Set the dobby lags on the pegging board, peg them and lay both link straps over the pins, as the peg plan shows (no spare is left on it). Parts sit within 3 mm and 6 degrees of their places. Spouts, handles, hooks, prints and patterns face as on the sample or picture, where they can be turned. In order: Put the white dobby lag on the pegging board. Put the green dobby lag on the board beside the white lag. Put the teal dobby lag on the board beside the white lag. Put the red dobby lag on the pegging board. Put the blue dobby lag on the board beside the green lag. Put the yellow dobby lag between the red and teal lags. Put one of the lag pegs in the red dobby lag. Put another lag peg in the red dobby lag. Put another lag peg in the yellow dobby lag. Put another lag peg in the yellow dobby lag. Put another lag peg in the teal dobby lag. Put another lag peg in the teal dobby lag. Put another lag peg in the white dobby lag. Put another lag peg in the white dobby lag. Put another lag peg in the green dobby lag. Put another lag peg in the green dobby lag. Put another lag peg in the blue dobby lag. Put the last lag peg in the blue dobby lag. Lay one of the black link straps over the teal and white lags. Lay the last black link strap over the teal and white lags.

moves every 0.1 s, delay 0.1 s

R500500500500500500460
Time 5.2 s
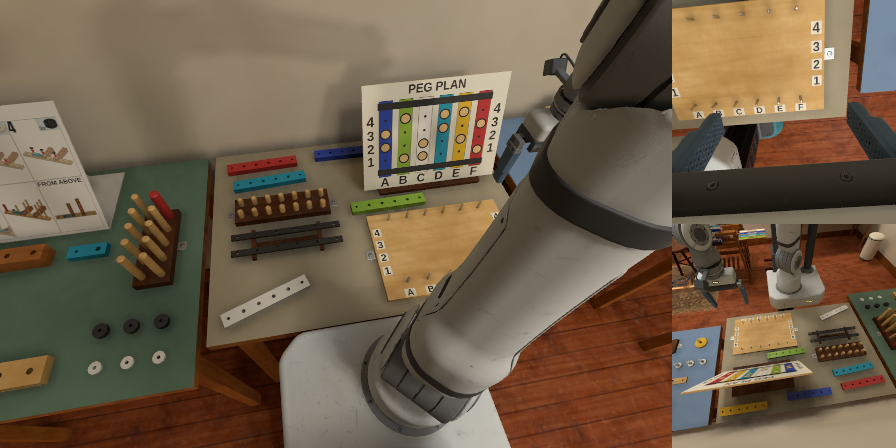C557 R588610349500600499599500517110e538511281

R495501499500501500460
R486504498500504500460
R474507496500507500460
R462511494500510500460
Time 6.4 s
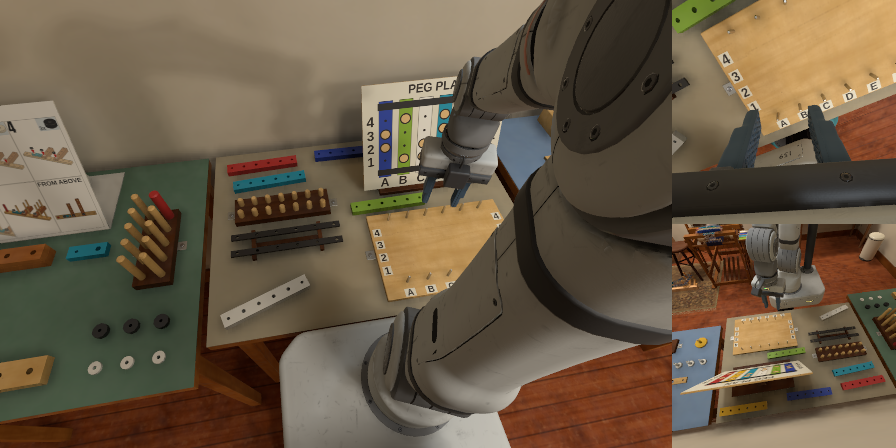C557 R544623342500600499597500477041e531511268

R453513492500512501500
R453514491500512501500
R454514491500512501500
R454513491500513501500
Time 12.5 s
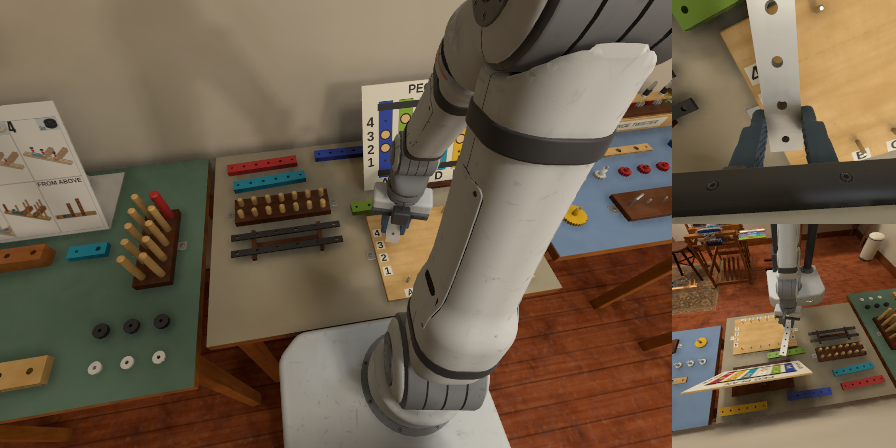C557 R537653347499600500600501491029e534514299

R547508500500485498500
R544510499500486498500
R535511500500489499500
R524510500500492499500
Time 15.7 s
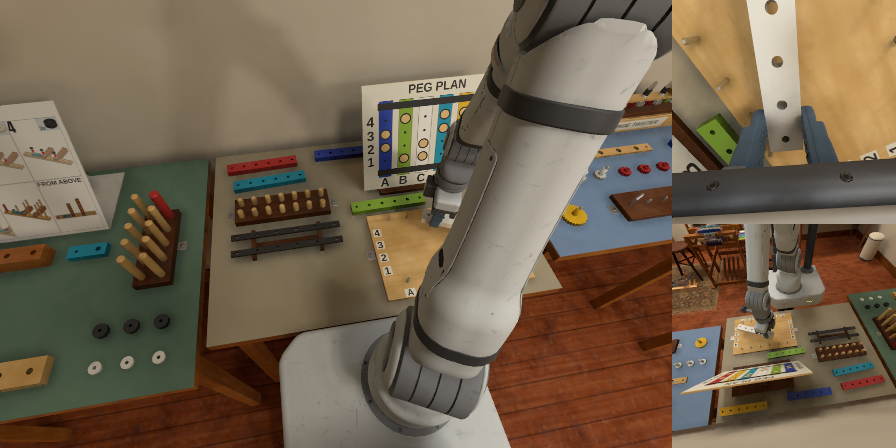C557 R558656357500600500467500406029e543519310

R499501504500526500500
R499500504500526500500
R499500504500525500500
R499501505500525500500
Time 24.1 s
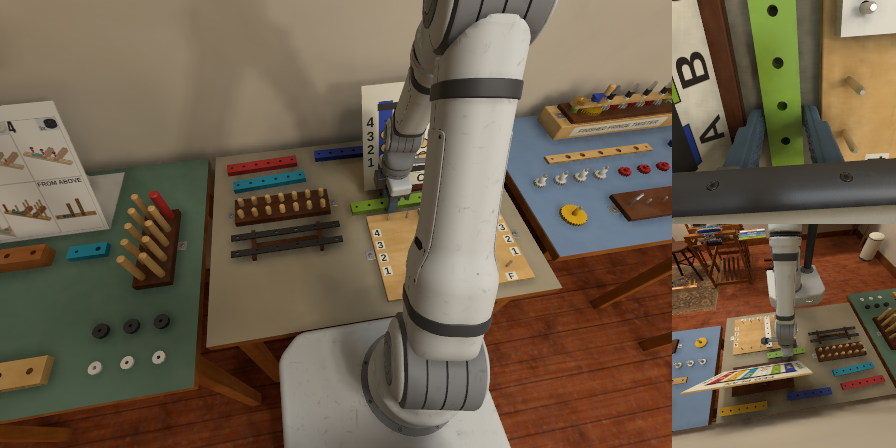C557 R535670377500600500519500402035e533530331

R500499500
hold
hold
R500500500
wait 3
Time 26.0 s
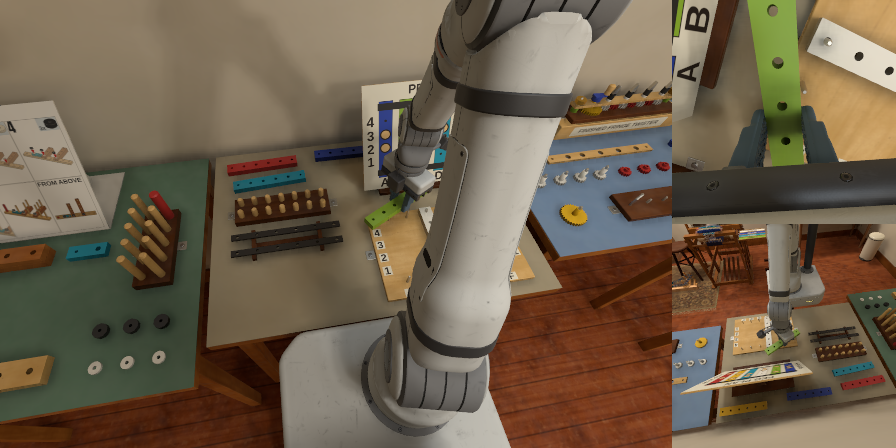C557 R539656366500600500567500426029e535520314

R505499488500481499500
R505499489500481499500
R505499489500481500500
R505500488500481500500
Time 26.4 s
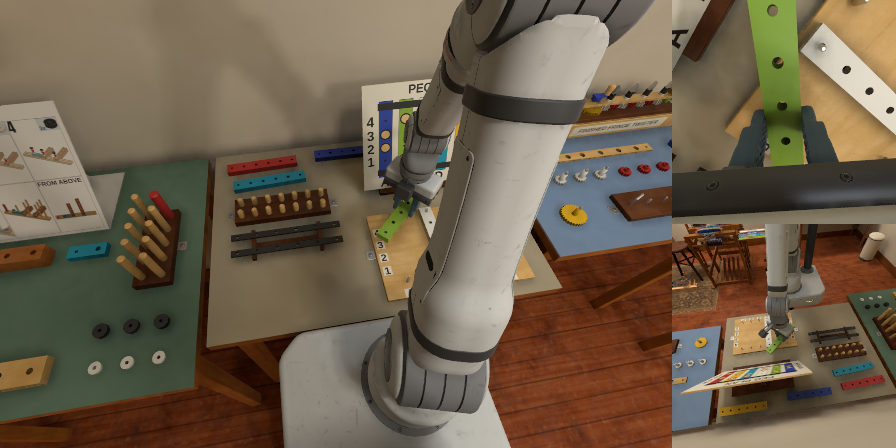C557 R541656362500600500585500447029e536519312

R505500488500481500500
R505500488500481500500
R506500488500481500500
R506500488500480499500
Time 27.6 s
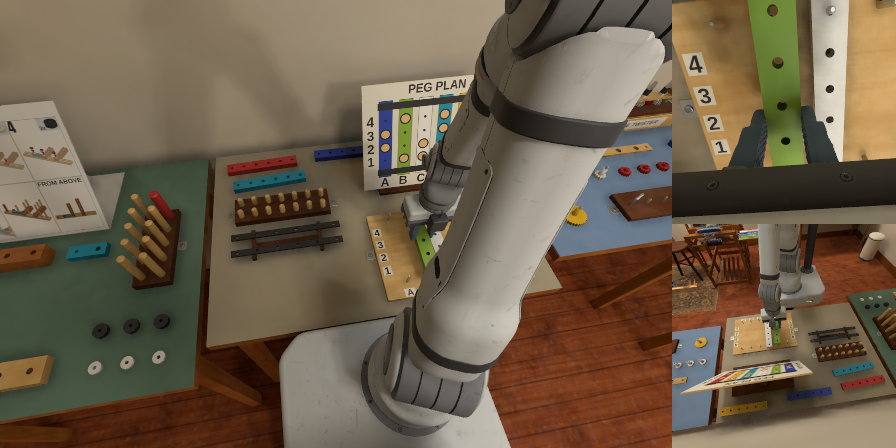C557 R549658345500600500599500516029e539516304

hold
hold
hold
R499502500
R498504500
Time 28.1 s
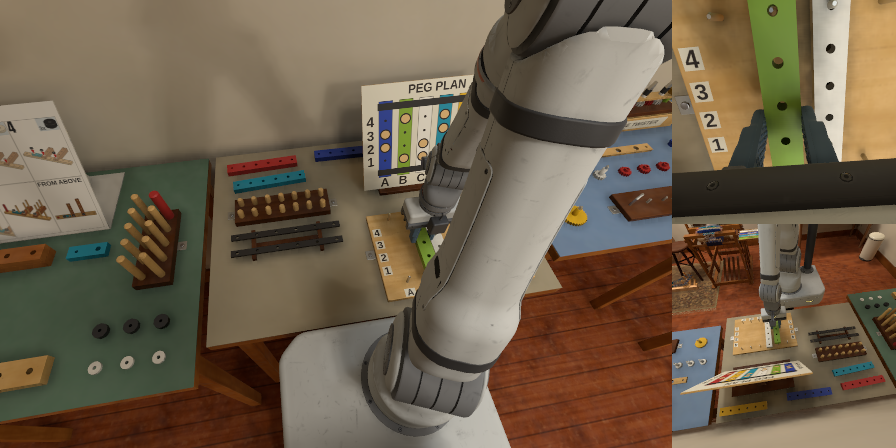C557 R549658345500600500599500516029e539516304

R499505500
R499505500
R500505500
R500506500
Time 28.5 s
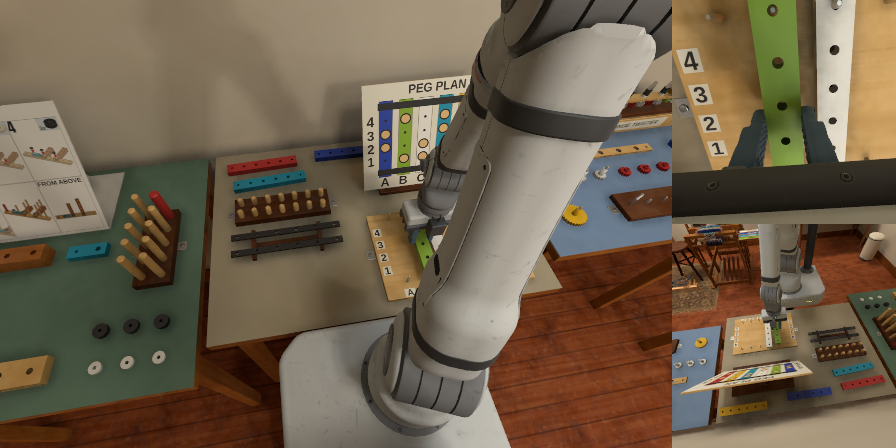C557 R548661345501600500599499516029e539517307

R500507499500500501500
R500506499
R500506499
R500506499
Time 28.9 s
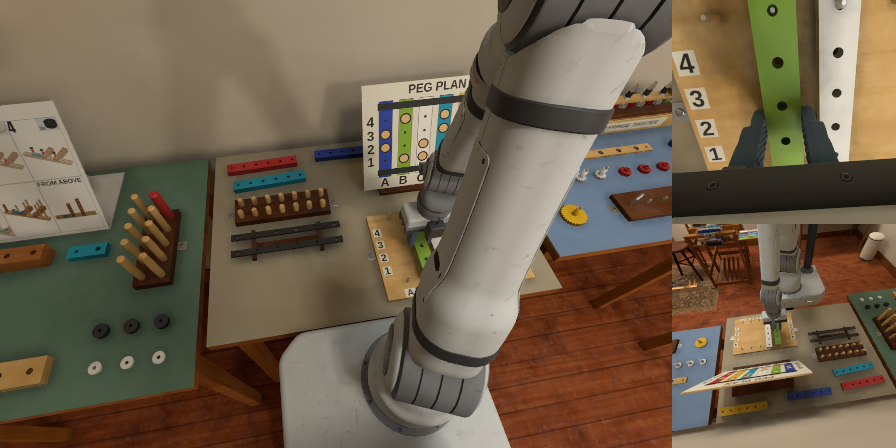C557 R548663345500600500599500516029e540519310

R500506499
R500505499
R500505499
R500506499
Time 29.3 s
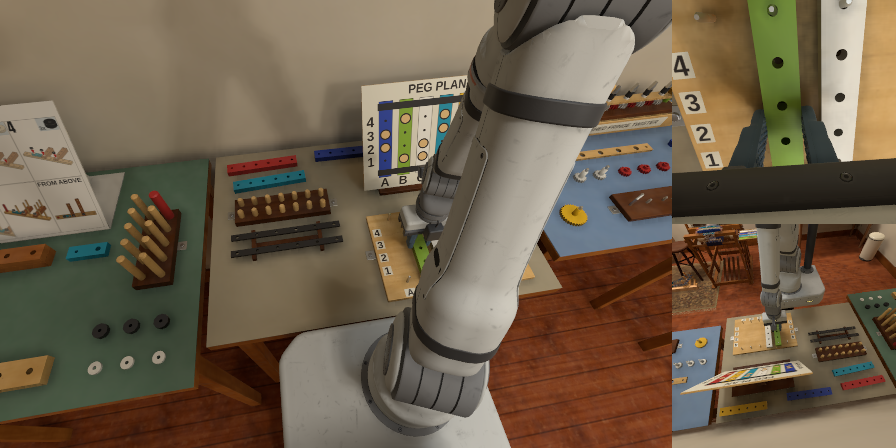C557 R548666345500600500599500516029e541520313

R500506499
hold
R500500500
hold
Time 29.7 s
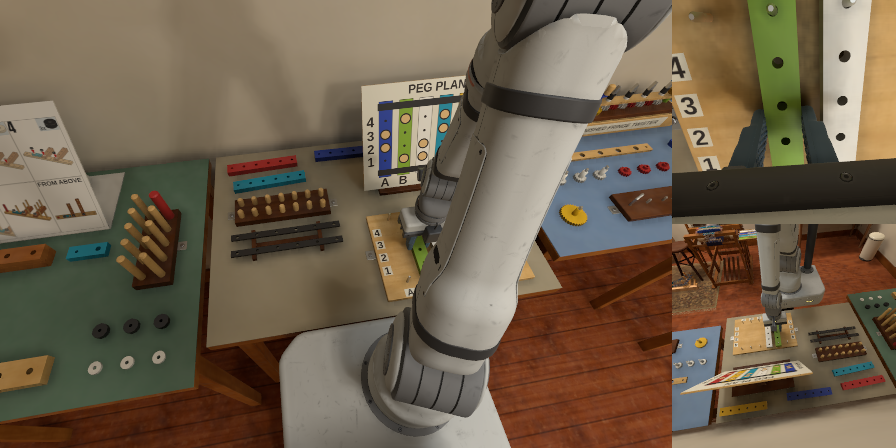C557 R548667345500600500599500517029e541520314

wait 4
R500500500500500500510
R500500500500500500508
hold
hold
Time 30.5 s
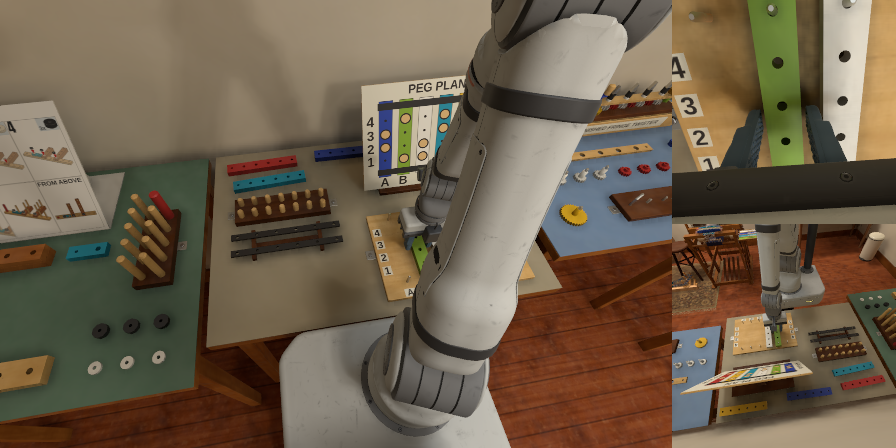C557 R548667345500600500599500517039e541521314

hold
R500494500
R500486500500500500505
R489480505500496500500
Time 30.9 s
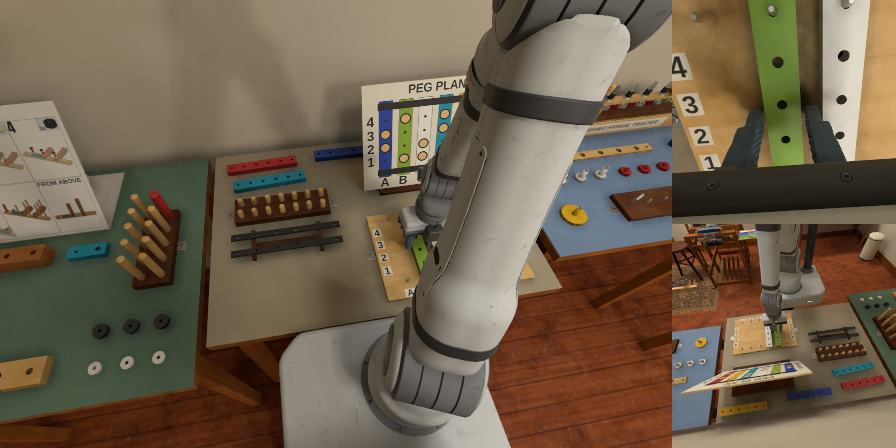C557 R548664345500600500599500517037e540519311

R474478513500491500500
R461483520500486500500
R457491523500483500500
R458497522500481500500
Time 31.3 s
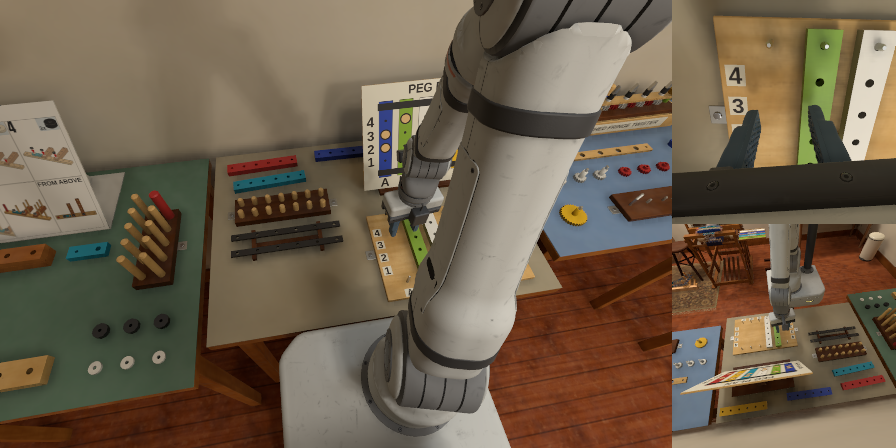C557 R535657352500600500594500534042e533517307

R461499521500481500500
R463499519500481501500
R466500518500481501500
R467500517500481501500
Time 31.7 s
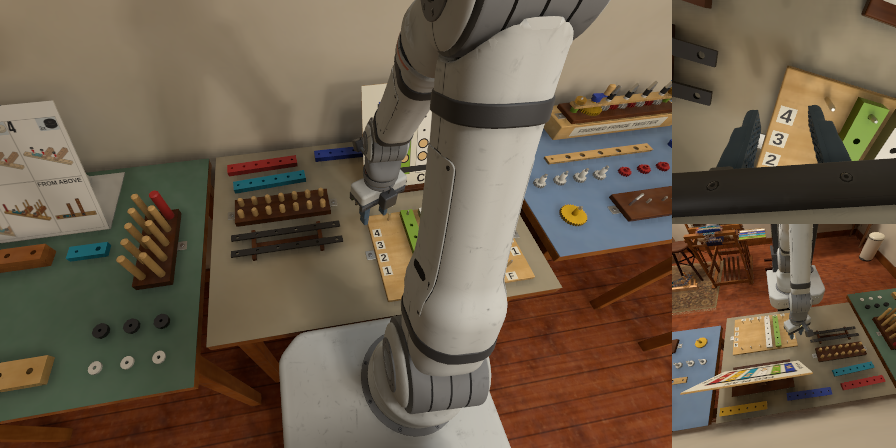C557 R519657361500600500581500558042e526519312

R468499517500481500500
R469499517500481500500
R469500517500481501500
R470500516500481501500
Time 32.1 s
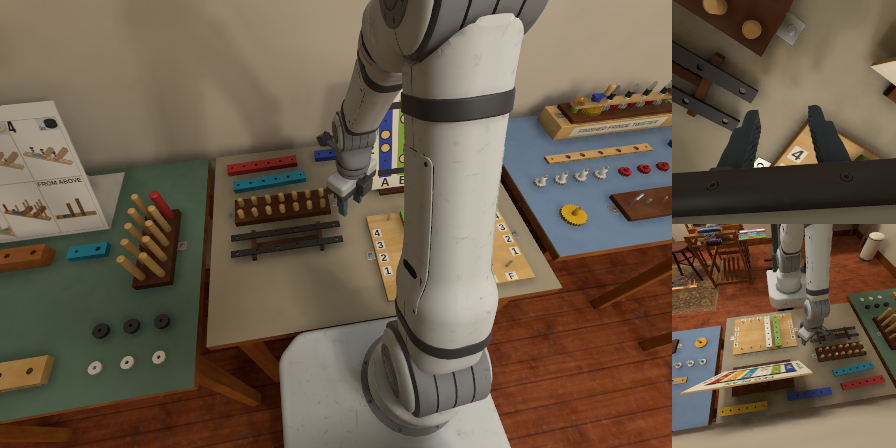C557 R506657368500600499562500578042e519522316

R470499516500481500500
R470499516500481500500
R469499516501481501500
R469499516501481501500
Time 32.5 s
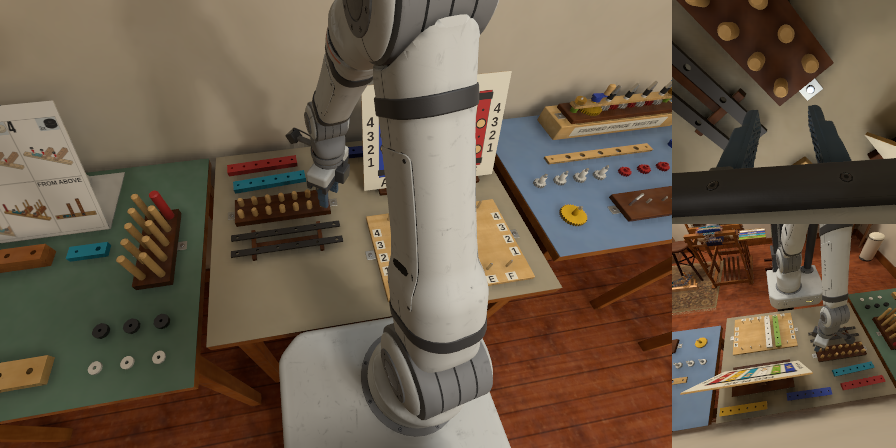C557 R494657374500600500538500592042e513525320

R468499517500481500500
R467500518500481500500
R466500518500481500500
R464499518500482500500
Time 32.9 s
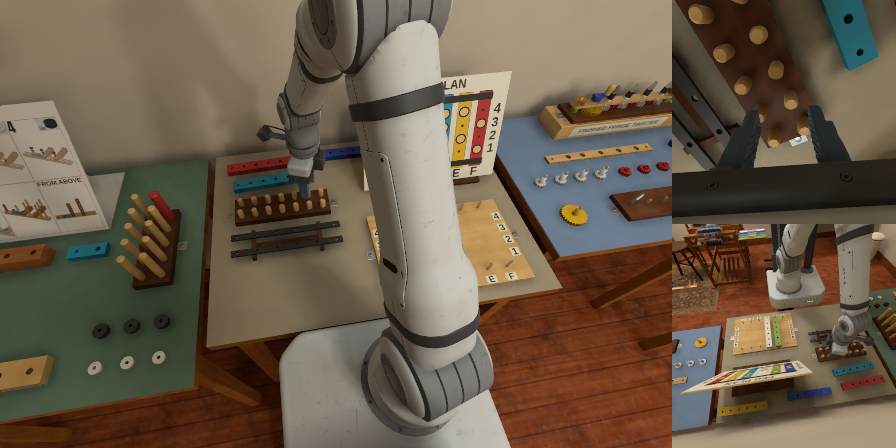C557 R482657381500600500515500599042e508528323

R462499520500482501500
R459499522501482501500
R456499523501482501500
R461499520500486500500
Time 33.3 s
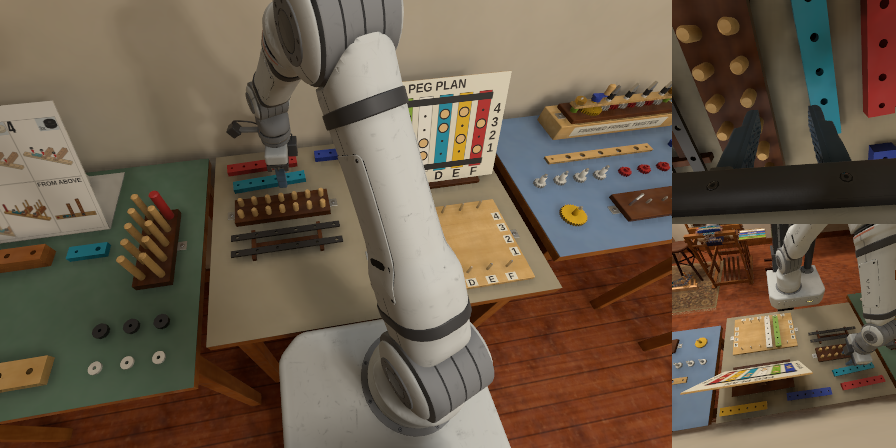C557 R463656391500600500485500599042e498536330

R472500515500492500500
R484499509
hold
hold
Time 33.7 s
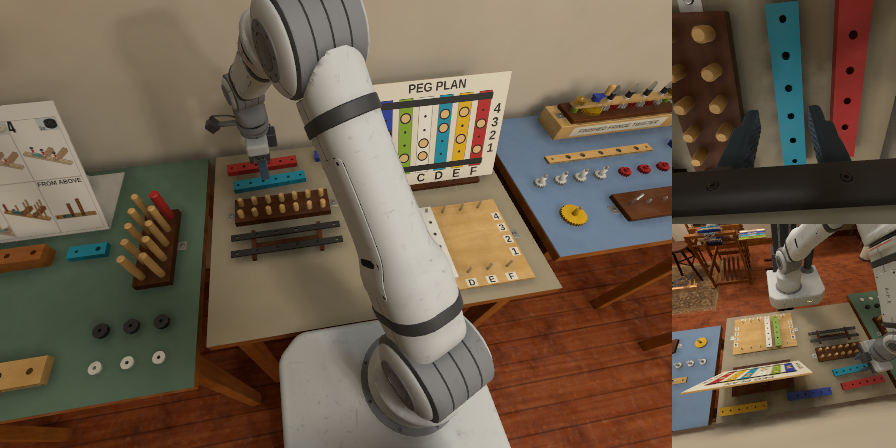C557 R455656395500600500478500598042e493541332

hold
R500500500500499500500
R500500500
R501505501500500500500
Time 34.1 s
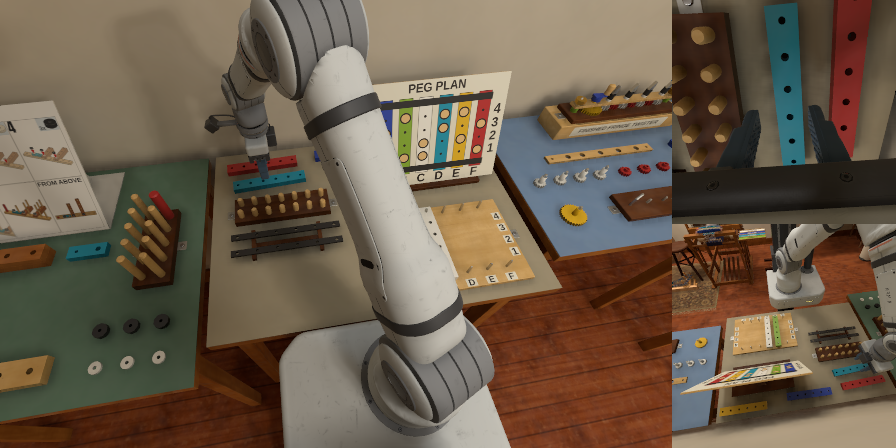C557 R455656395500600500477500597042e493541332

R503512502
R504522503
R504530504
R503528503
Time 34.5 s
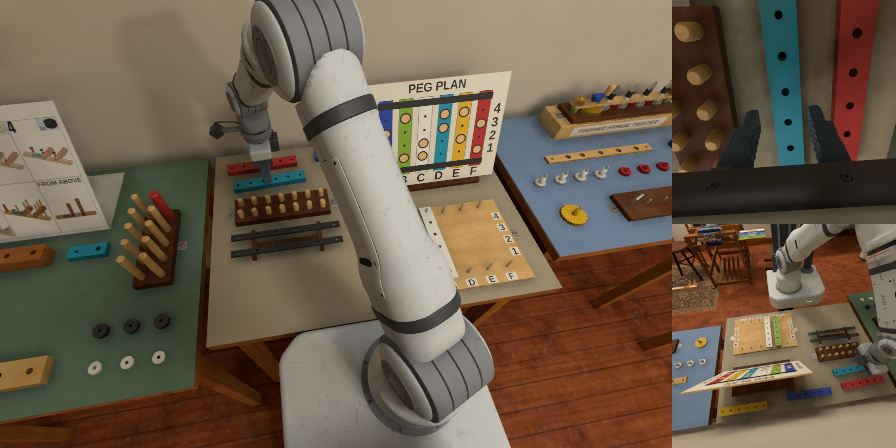C557 R456665397500600500478500597042e492545336

R501520501
R500509500
R500503500
hold
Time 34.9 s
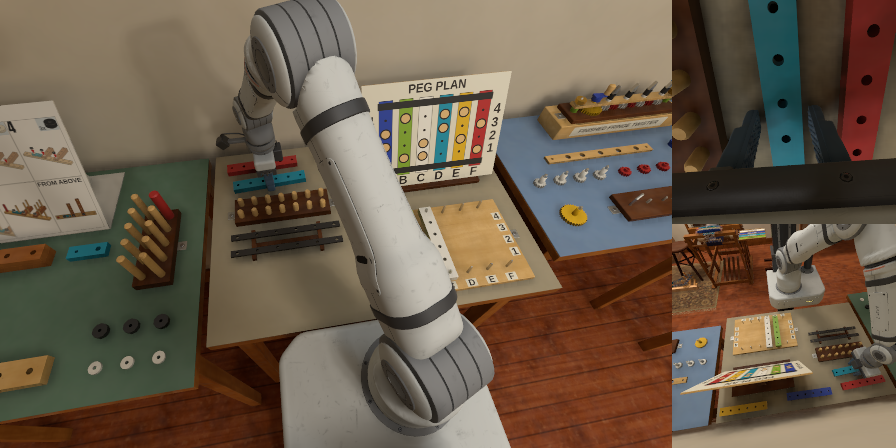C557 R456670397500600500478500597042e491548338

R500500500500500500476
hold
hold
hold
hold
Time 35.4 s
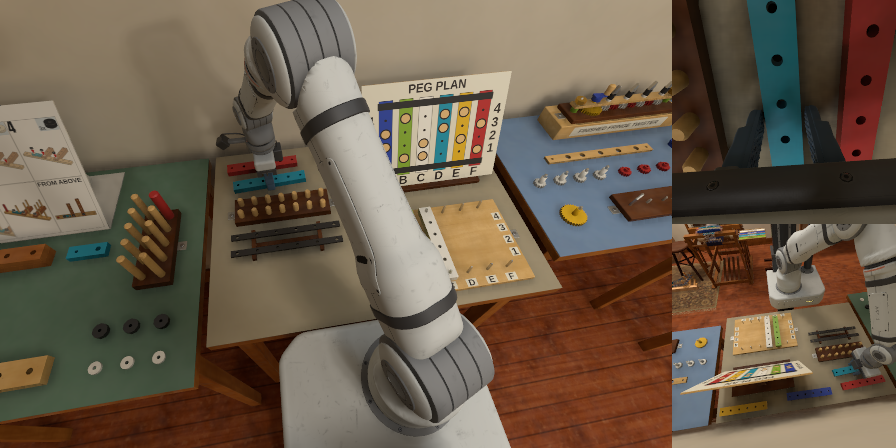C557 R456670397500600500478500597030e491548338

hold
hold
hold
R500490499
R502480499500501500500
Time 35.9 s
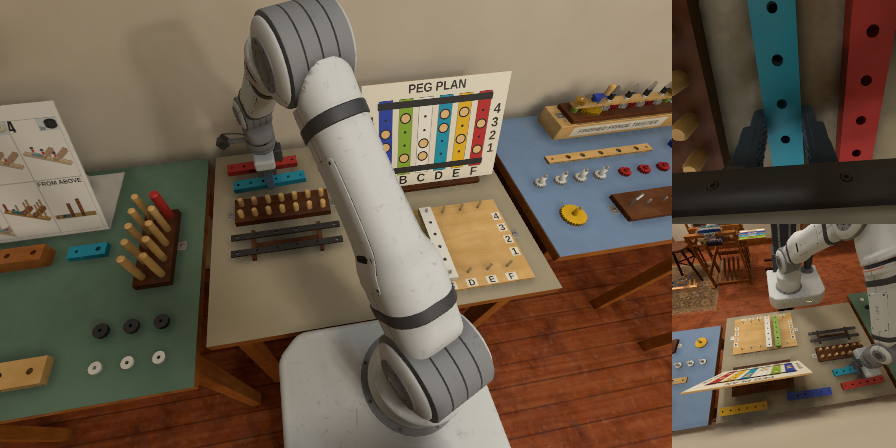C557 R457669397500600500478500597029e491547338

R512471495500505500500
R524469490500509500500
R535474485500514500500
R542483482500517500500
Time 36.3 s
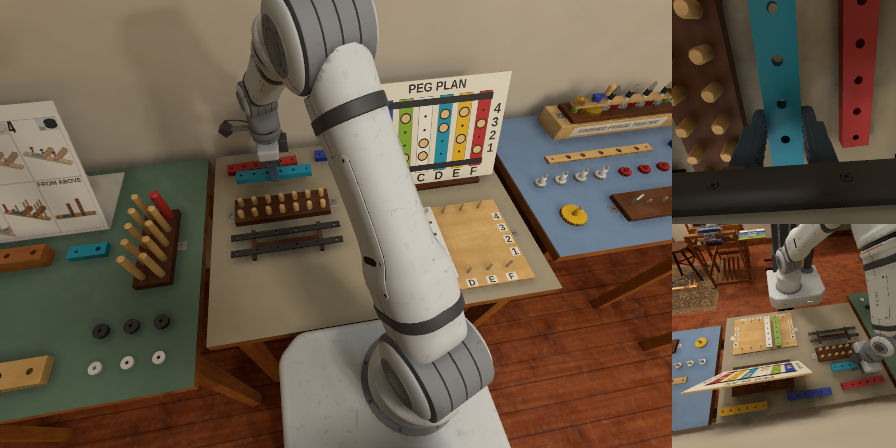C557 R465658393500600500490500599029e498537331

R545491481499518500500
R546494481499518500500
R546496480500518499500
R546497480500518499500
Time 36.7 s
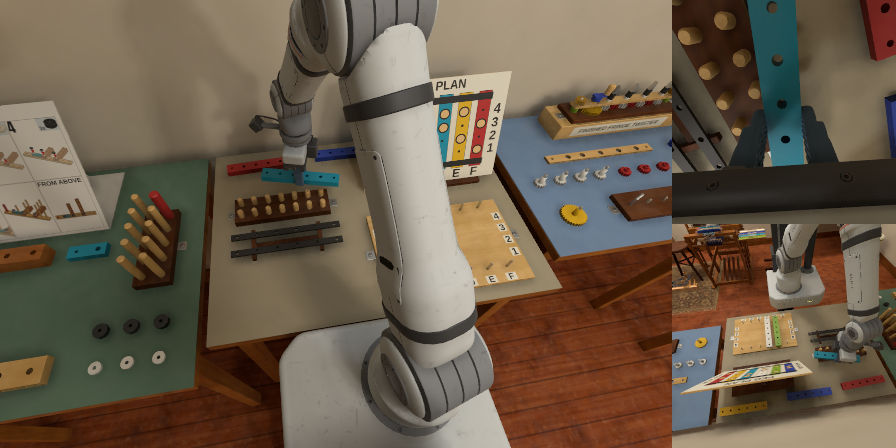C557 R484655385500600500516500599029e509529325

R545497481500519500500
R546498481500519500500
R546498481500518499500
R546498480499518499500
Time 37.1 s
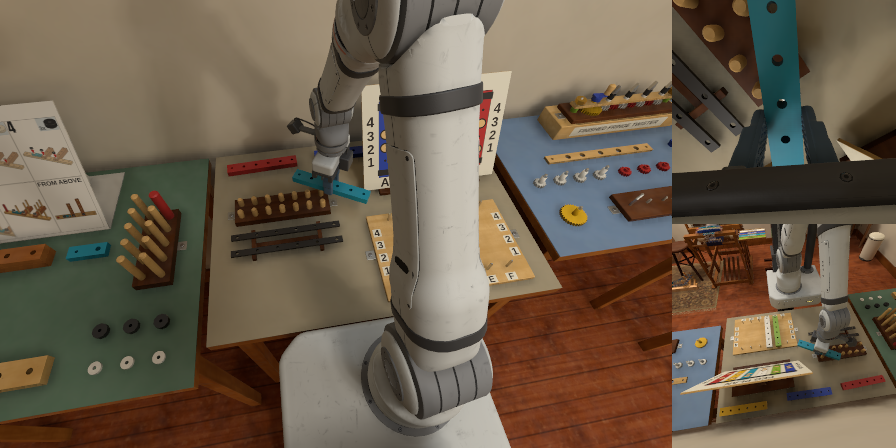C557 R503654377500600500542500591029e518523319

R546498480499519500500
R546498481500519500500
R546498481500518499500
R546499481500518499500
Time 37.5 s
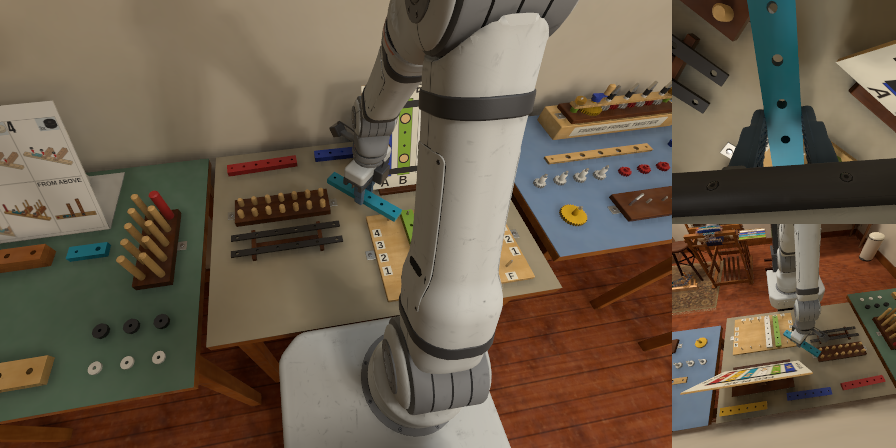C557 R522653369500600500565500576029e527520313

R546499482500519500500
R546499482500519500500
R546500482500518499500
R546501482499518499500
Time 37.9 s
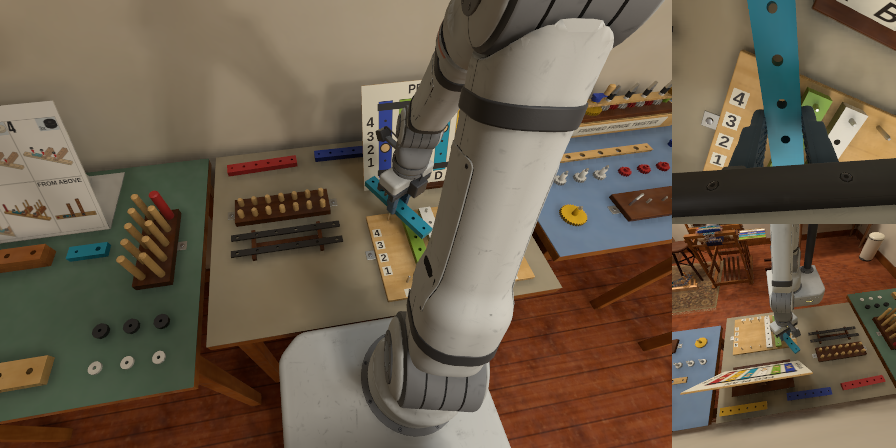C557 R541653361499600500583500556029e535517308

R547502482499519499500
R547504482500519499500
R546507483500518499500
R544510484500517500500
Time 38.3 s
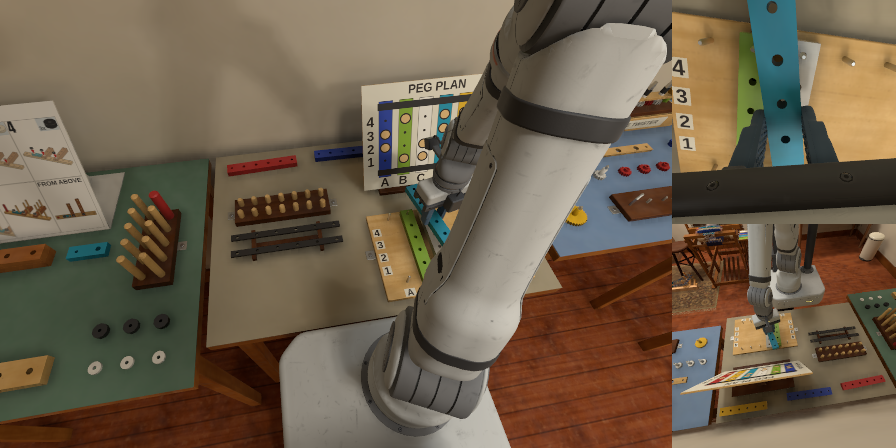C557 R560655353500600500595500532029e543517306

R536510487500514500500
R525509490500510499500
R512505495499505499500
R504502499
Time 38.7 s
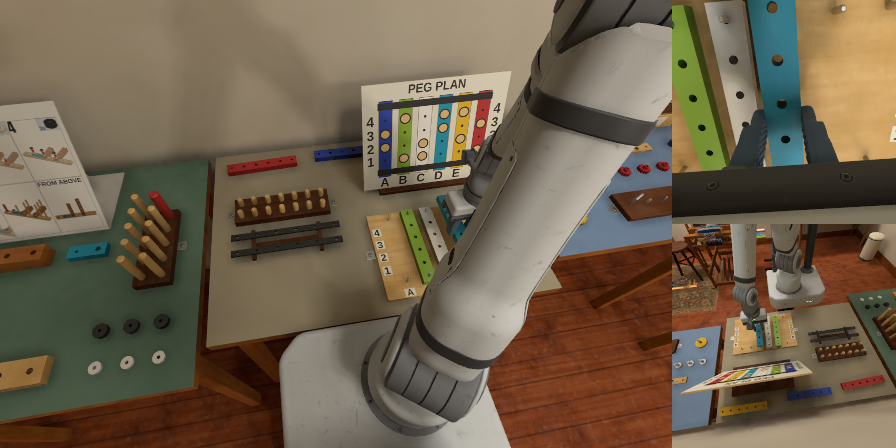C557 R571658349500600500599500517029e549519307

R501500501500500500500
hold
hold
hold
R500501499
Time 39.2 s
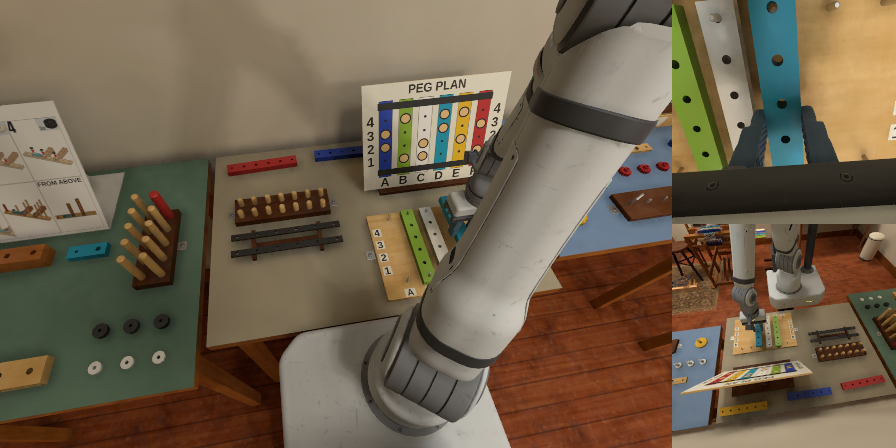C557 R571658349500600500599500517029e550519307

R500504498
R500505499
R500505500
R500506500
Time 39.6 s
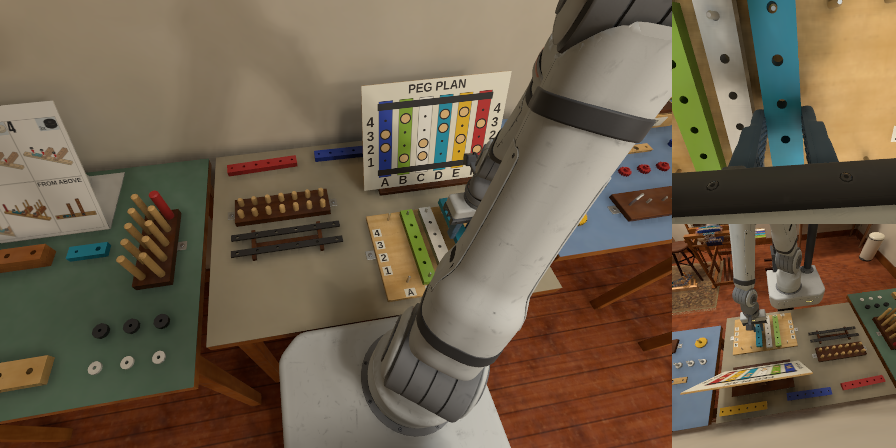C557 R571660348500600500599500517029e550520309

R500506499
R500506500
R500505500
R500505500
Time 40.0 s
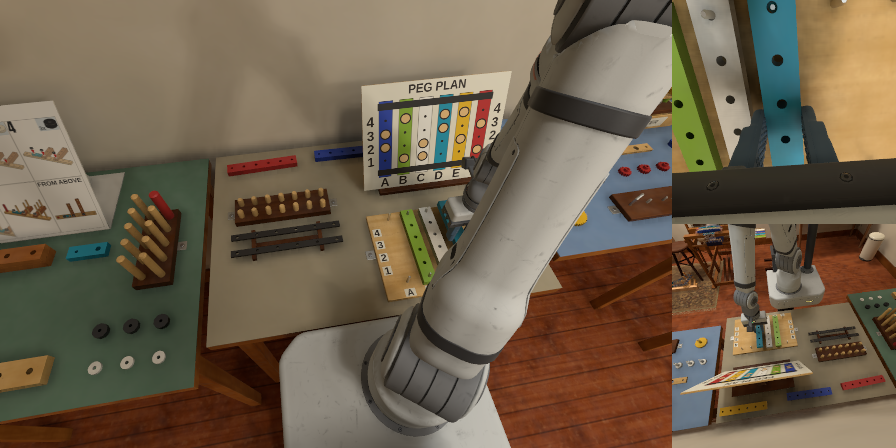C557 R571663348500600500599500517029e552521311

R500506500
R500506500
R500505500
R500505500
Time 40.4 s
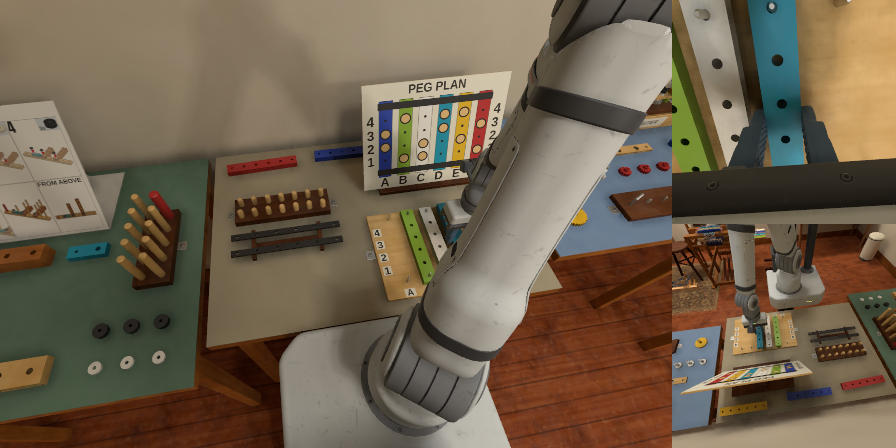C557 R571665348500600500599500517029e553522313

R500506500
R500505500
hold
R500500500
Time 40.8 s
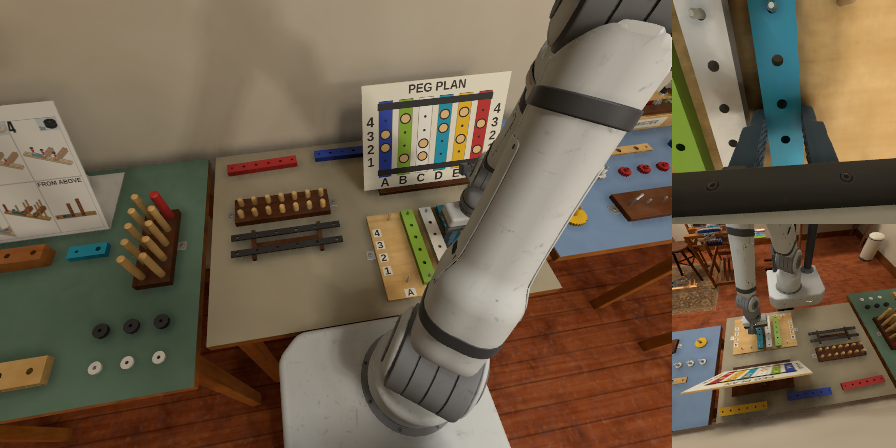C557 R571667348500600500599500517029e554523315

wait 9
R500500500500500500510
R500500500500500500508
hold
hold
R500498500
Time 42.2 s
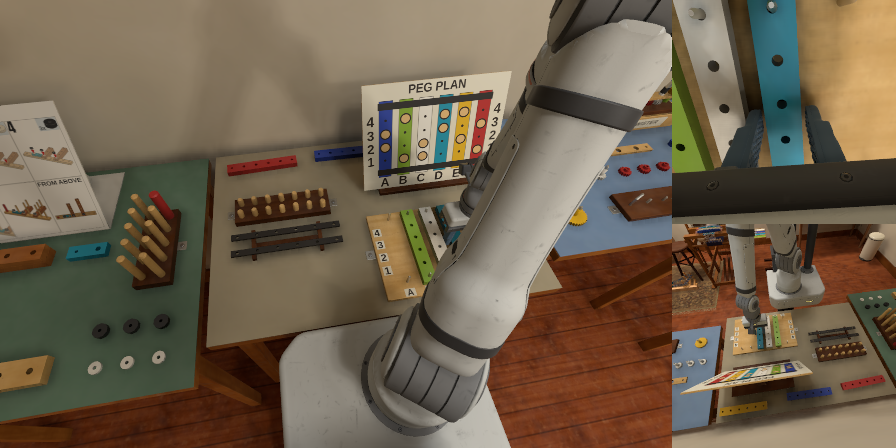C557 R571667348500600500599500517037e554523315

R500491500
R497483501500500500505
R483479508500497500500
R467480517500492500500
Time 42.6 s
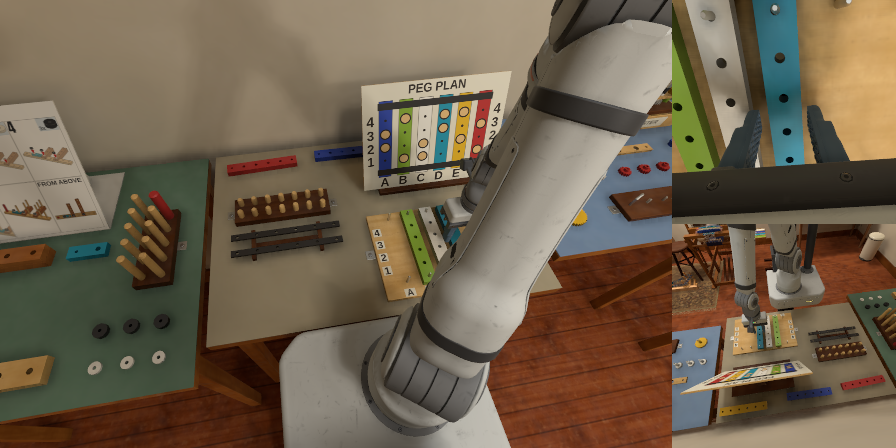C556 R569661350500600500598500519042e549520310

R456487523500488500500
R452494524500486500500
R451498524500484500500
R451500525501482500500
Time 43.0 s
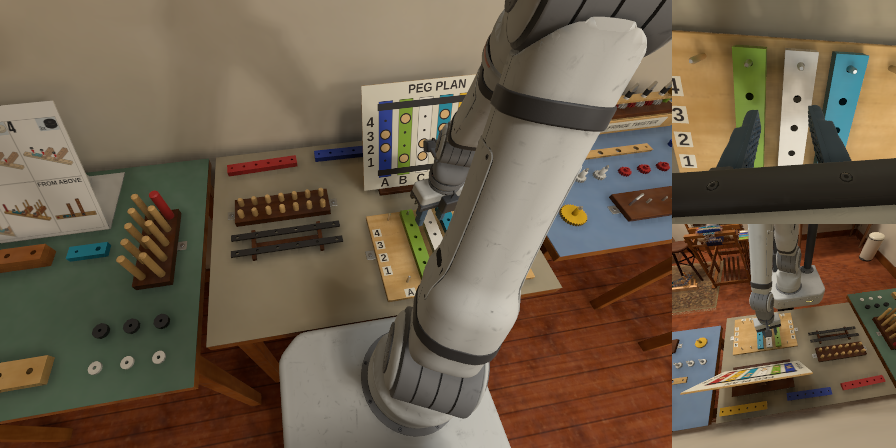C557 R550657359501600500593499537042e539519312

R453501524501482500500
R455501523500482500500
R457500522500481500500
R458500521501481500500
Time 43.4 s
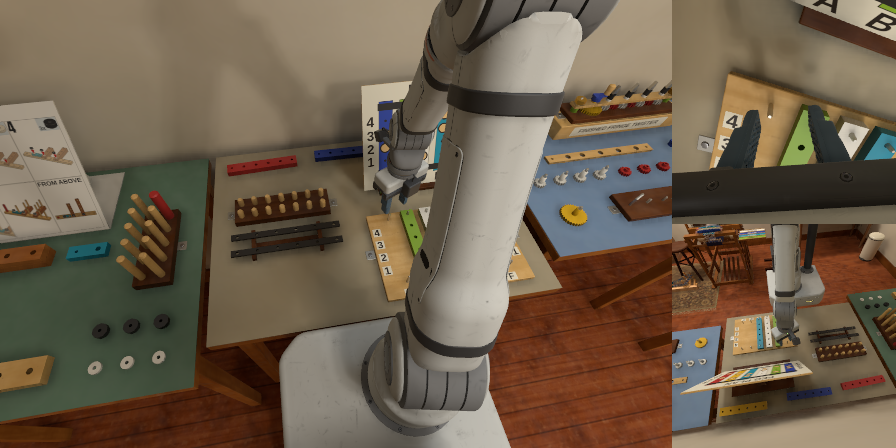C557 R531658369502600500580498560042e531521317

R459500521501481500500
R460500520501482500500
R461500520500482500500
R461500520501482500500
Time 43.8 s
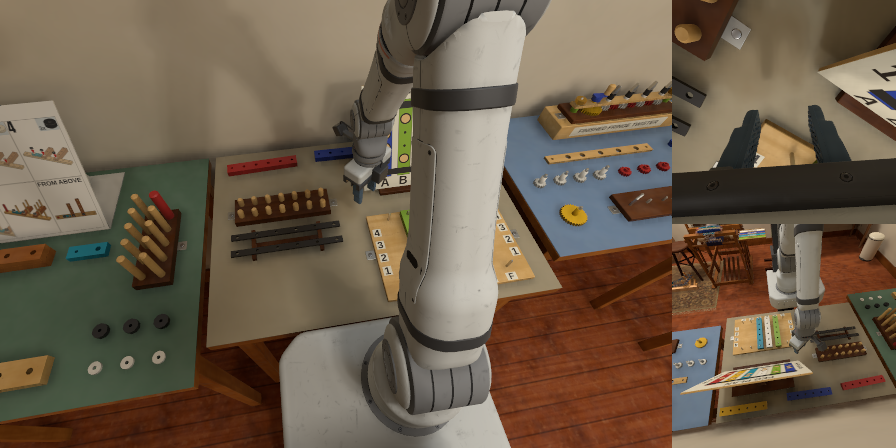C557 R515658378502600502561497579042e523524321

R461500520501481500500
R461500520501481501500
R461499520500482501500
R460500520500482500500
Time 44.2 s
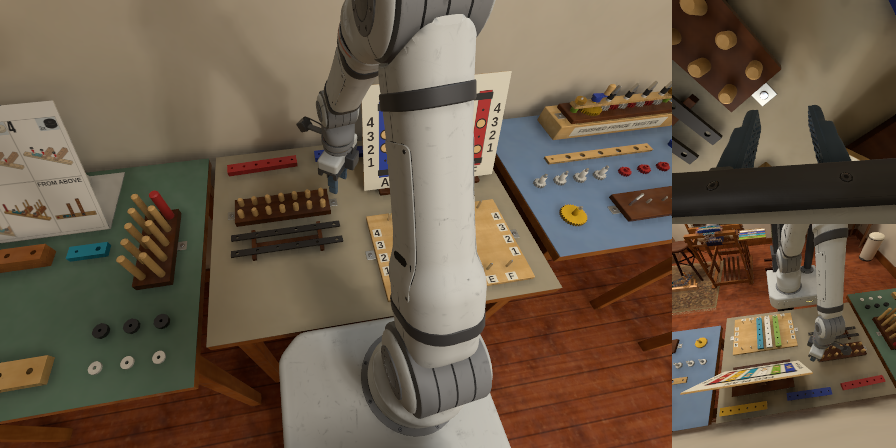C557 R498658386501600503537497593042e515528326

R458500521501482500500
R457500522501482500500
R456499523501482500500
R454499524501481501500
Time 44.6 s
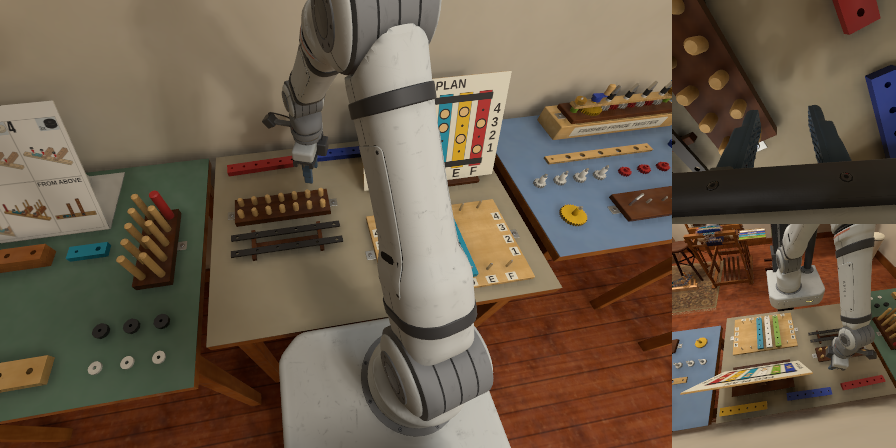C557 R483658395501600504515496599042e508533330

R452500524501482501500
R451500524501484501500
R451500524501486500500
R455501523501488500500
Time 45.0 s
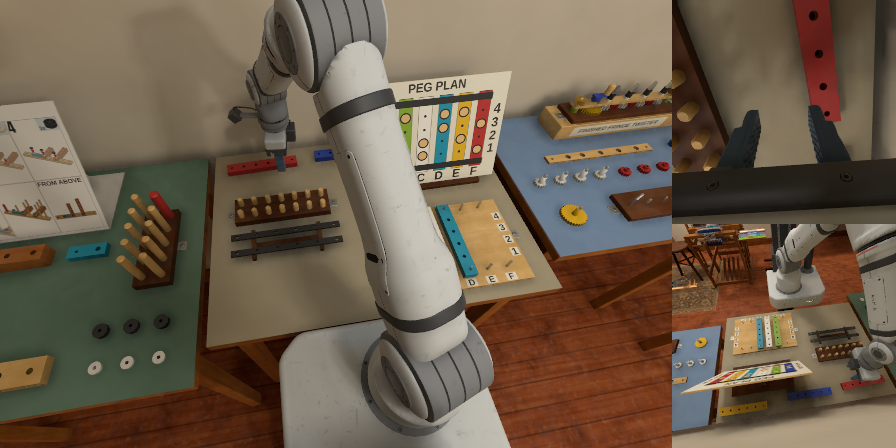C557 R460658406500600505488495599042e496544337

R465503518501491500500
R477503512500495501500
R489502506
hold
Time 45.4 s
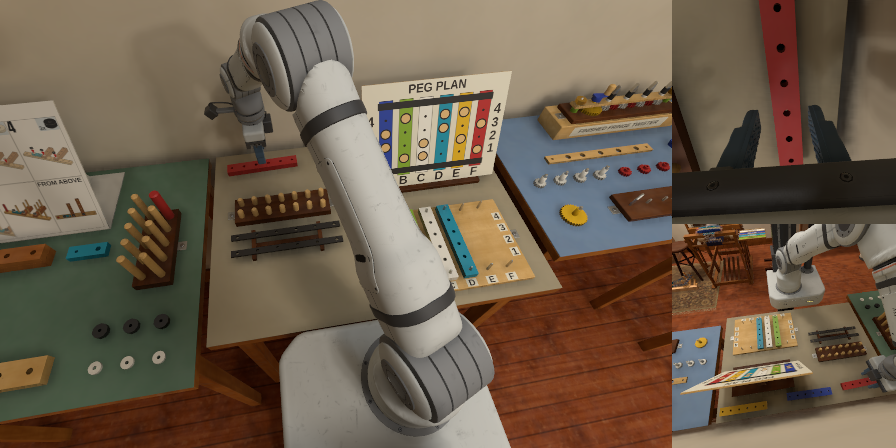C557 R450659412499600505479495598042e490551340

hold
hold
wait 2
R500506500
R500513500
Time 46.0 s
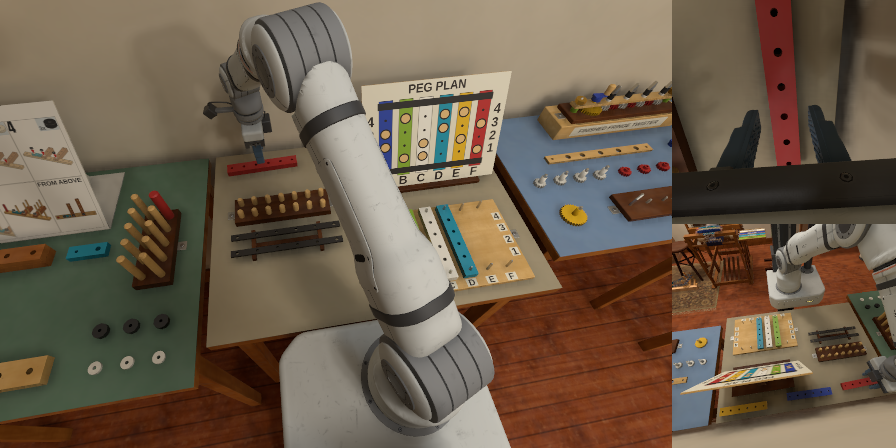C557 R450659412499600505480495598042e490551341

R500522500
R500524500
R501520500
R500513500501500500500
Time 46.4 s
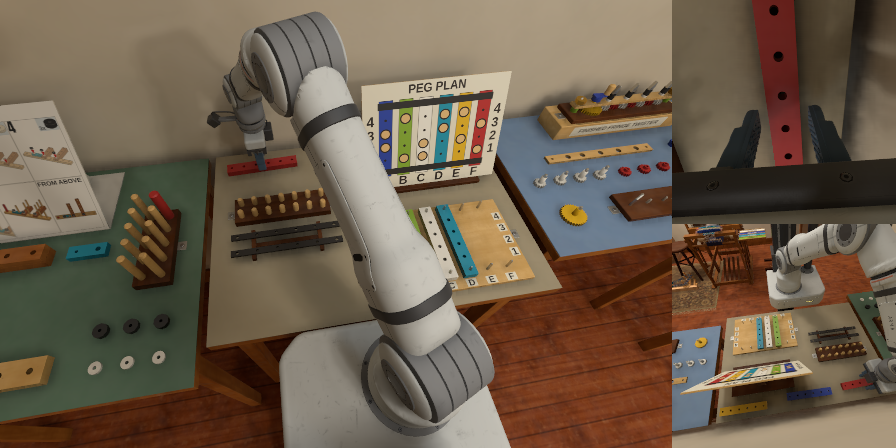C557 R450668412499600505480495598042e488556343

hold
hold
hold
R501500500500500500476
